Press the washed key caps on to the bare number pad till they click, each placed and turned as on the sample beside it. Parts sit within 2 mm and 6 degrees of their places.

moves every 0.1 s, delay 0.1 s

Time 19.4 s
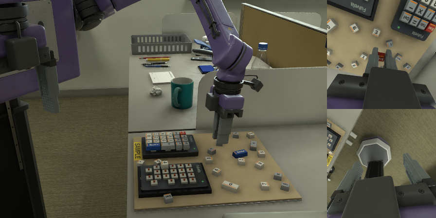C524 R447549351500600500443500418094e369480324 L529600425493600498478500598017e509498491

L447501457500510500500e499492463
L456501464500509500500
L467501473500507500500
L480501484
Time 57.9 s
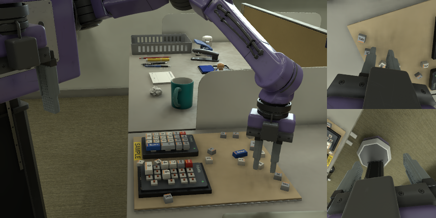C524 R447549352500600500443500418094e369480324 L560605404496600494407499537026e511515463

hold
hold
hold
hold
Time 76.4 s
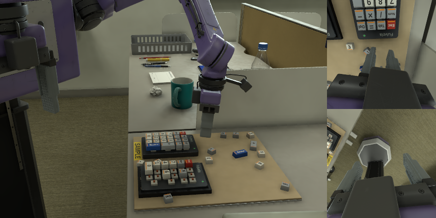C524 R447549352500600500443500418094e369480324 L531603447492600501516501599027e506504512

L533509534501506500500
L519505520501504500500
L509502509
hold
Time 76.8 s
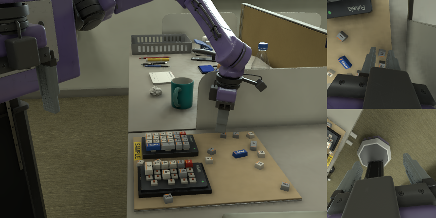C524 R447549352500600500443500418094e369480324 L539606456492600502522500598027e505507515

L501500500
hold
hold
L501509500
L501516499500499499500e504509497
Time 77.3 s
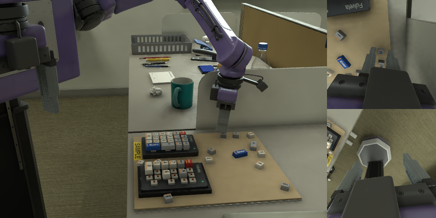C524 R447549352500600500443500418094e369480324 L540606456492600502522500598027e505507515

L501519499e504508496
L500516500
hold
L500504500499500500488
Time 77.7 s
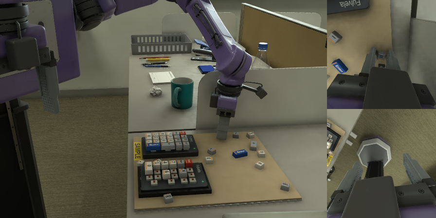C524 R447549351500600500443500418094e369480324 L540612456493600502521499598026e506510513

hold
hold
hold
L500499500
L500490501
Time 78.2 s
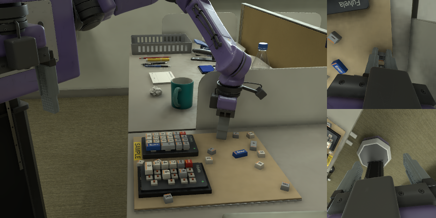C524 R447549351500600500443500418094e369480324 L540612456493600501521500598017e506510513

L499478500500498500500
L497470494500489500500
L494470487500477500500
L490478478500460500500
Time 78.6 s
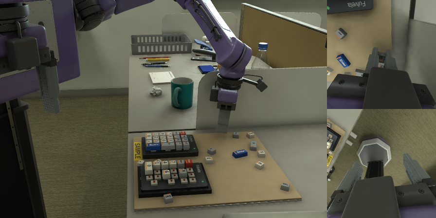C524 R447549352500600500443500418094e369480324 L539604454493600500511501599017e505507515

L488486470500447500500e502479482
L485493466500438501500e504477474
L484497463500434501500e504476468
L484499463500432501500e503473463
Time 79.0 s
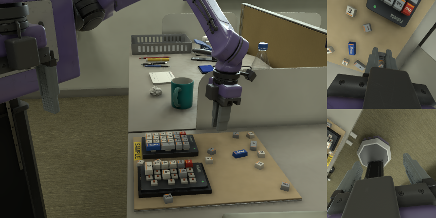C524 R447549351500600500443500418094e369480324 L535600444494600496448500586017e505499508

L484499462500431500500e501472457
L484500463500431500500
L483500462500431500500
L484500463500432500500
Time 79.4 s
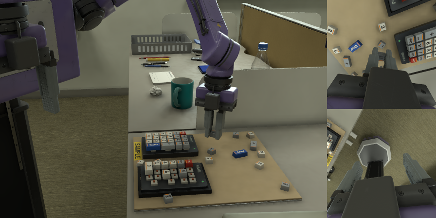C524 R447549352500600500443500418094e369480324 L529600431498600493403500523017e505489492

L484499463499432500500
L484499463499432500500e478475434
L484500463499431500500e474480433
L484500462500431500500e470486433
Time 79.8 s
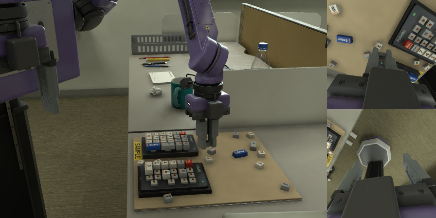C524 R447549351500600500443500418094e369480324 L523600419504600494415500447017e497480470

L484500463500432500500e467491436
L484500464500435500500e466496442
L485500467499440499500e468500450
L488501473499451499500e474503461
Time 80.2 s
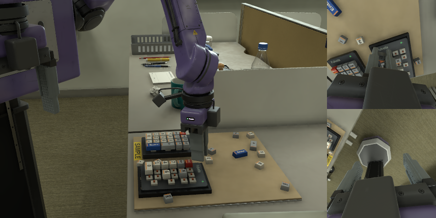C524 R447549351500600500443500418094e369480324 L518600407507600499475500403017e486478449

L491502480499463500500
L495502488500478500500
hold
L499500499500497500500
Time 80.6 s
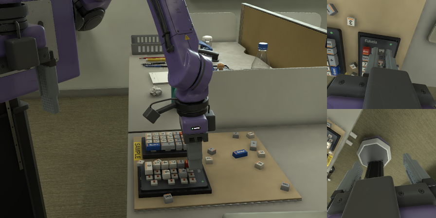C524 R447549351500600500443500418094e369480324 L515601401508600501509500400017e481479442

hold
hold
L500500500
L500503500
L499507500
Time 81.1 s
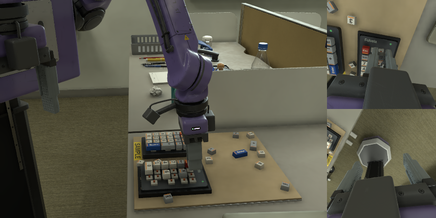C524 R447549351500600500443500418094e369480324 L515600401508600501509500400017e481479442

L499510500500499500500
L499511500
L500509500
L500507500
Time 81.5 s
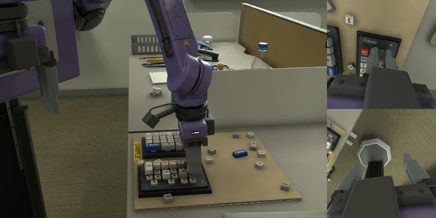C524 R447549351500600500443500418094e369480324 L515604401508600501510500401017e481481440

L500505500
hold
L500501500500500500505
hold
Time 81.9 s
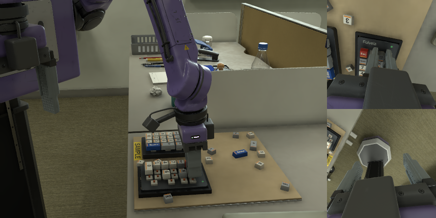C524 R447549351500600500443500418094e369480324 L515605401508600501510500401018e482482440

hold
hold
L500497500500500502500
L500492500499500506500
L500490500499500508500
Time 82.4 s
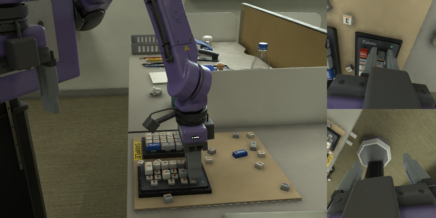C524 R447549351500600500443500418094e369480324 L515605401507600501510500401022e483482441

L500492501
hold
hold
hold
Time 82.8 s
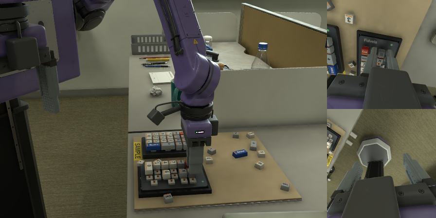C524 R447549352500600500443500418094e369480324 L515603401500600500510500400022e486481444

hold
L501500500500500501485
hold
L500500500
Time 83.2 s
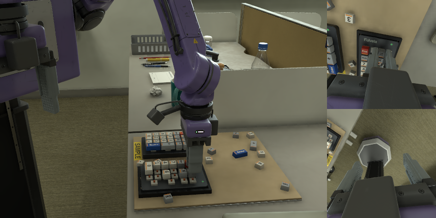C524 R447549351500600500443500418094e369480324 L515602401500600500510500400004e486482444

hold
hold
L500503500
L500505500
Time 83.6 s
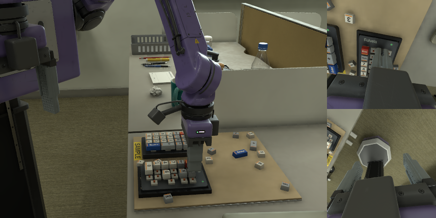C524 R447549351500600500443500418094e369480324 L515602401499600500510500400004e486482444

L500507500
L500507500
L500508500
L500510500500500500500
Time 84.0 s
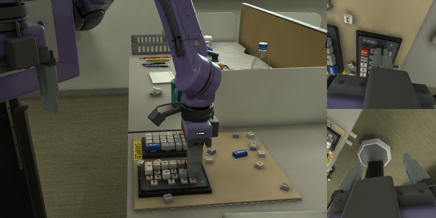C524 R447549352500600500443500418094e369480324 L515603401500600500510500400004e486482444

hold
L500510500
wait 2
L500501500500500499500
L499493499500502499500
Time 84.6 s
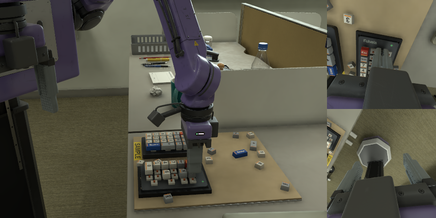C524 R447549352500600500443500418094e369480324 L515604401500600500510500400004e486483444

L496490495500510497500
L492489490500522496520
L487492483500537496500
L483497477500549496500
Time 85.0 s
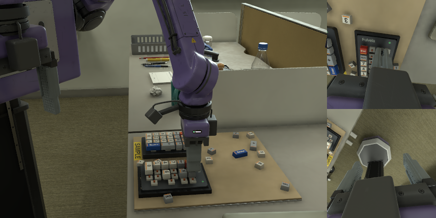C524 R447549351500600500443500418094e369480324 L514601399503600499496500400023e484480444

L481499472499557496500
L480500470498561496500e510506504
L479500471497560497500
L480501473497556498500
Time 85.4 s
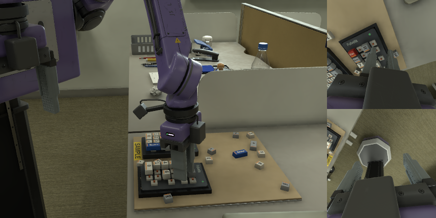C524 R447549351500600500443500418094e369480324 L507601390506600495436500423024e486482444

L484509479497546498500
L489517483497534499500
L493517490498520499500
L497511495
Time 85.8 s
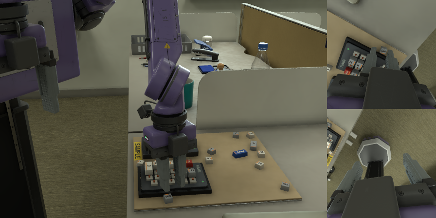C524 R447549351500600500443500418094e369480324 L502604383504599489406500465024e491487444

hold
hold
hold
hold
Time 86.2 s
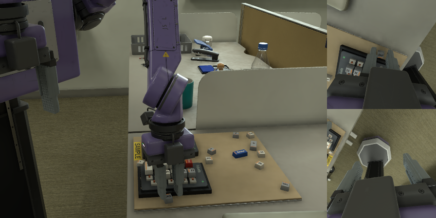C524 R447549351500600500443500418094e369480324 L502606383504599488405500469024e491488444

hold
L500506501500498500500
L499511501500497500500
L499513501
L500510500
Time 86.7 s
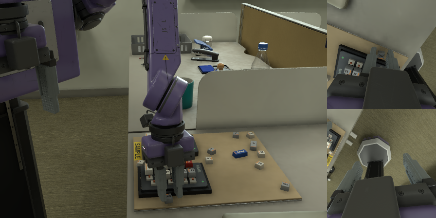C524 R447549351500600500443500418094e369480324 L501608383504599489406500467024e490489442

L500506500
L500503500500500500497
L500501500500500500496
L500500500500500500497
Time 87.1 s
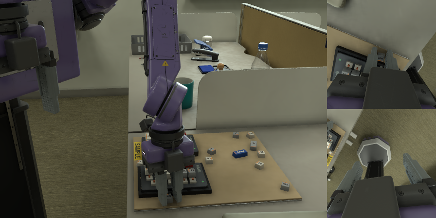C524 R447549351500600500443500418094e369480324 L501610383504599489406500467020e490490441

hold
L500499500500500500497
hold
L500498500
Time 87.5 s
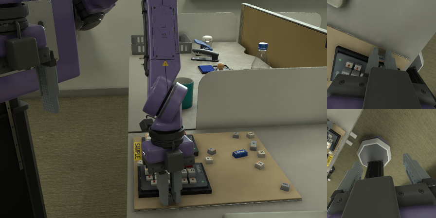C524 R447549351500600500443500418094e369480324 L501610383504599489406500467016e490490441

L500492501
L500485501
L500477500
L500474500500499500500
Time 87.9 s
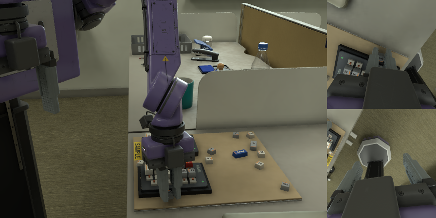C524 R447549351500600500443500418094e369480324 L502606383504599489406500467016e490487443

L501476501500495500500
L504482504500490501500
L507489507500482501500e495491505
L511494510500474500500e492492501
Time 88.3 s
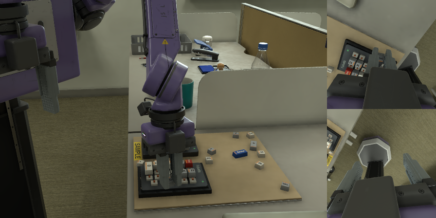C524 R447549351500600500443500418094e369480324 L502599384505599489409500458016e488483446

L514498513501466500500e488491496
L516499515500460500500
L518499517500455500500
L519499517500453500500
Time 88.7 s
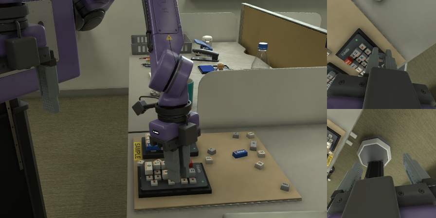C524 R447549351500600500443500418094e369480324 L508598388509599492435499424016e484480444

L519500518500454500500
L519500517500455499500
L517500515500459499500
L514500513500464499500
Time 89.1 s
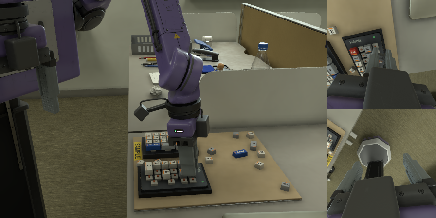C524 R447549351500600500443500418094e369480324 L514598394512599498482500402016e479479441

L510501510500473500500
L508501507500481500500
L505501504
hold
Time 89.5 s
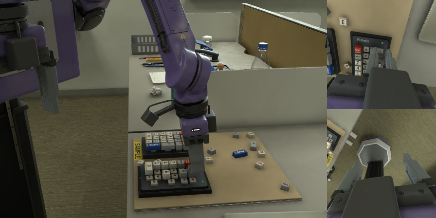C524 R447549351500600500443500418094e369480324 L517599397512599501509500400016e477479439

L500501501500499500500
hold
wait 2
L500504500
L499507499
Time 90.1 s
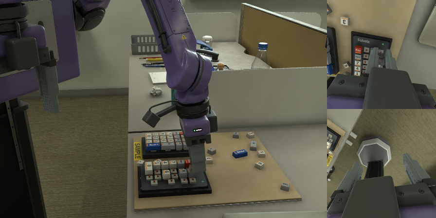C524 R447549351500600500443500418094e369480324 L517599397512599501510500400016e477479438

L499510499
L500510499
L500508500
L500506500
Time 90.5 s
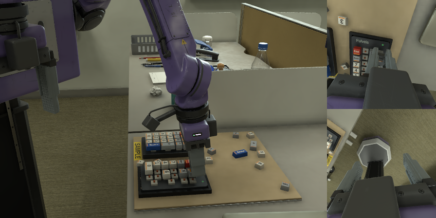C524 R447549351500600500443500418094e369480324 L517602396512599501510500400016e478482437

hold
L500501500500500500506
hold
hold
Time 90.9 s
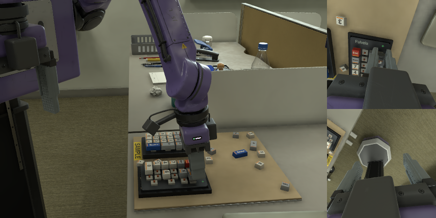C524 R447549351500600500443500418094e369480324 L517603397512599501510500400022e478482437

hold
L499500500500500501500
L497499500499500507500
L495498500499500512500e526505520
L496498500499500512500
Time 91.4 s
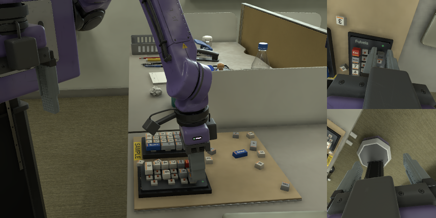C524 R447549351500600500443500418094e369480324 L516603396508600501510500400022e482483439

hold
hold
hold
hold
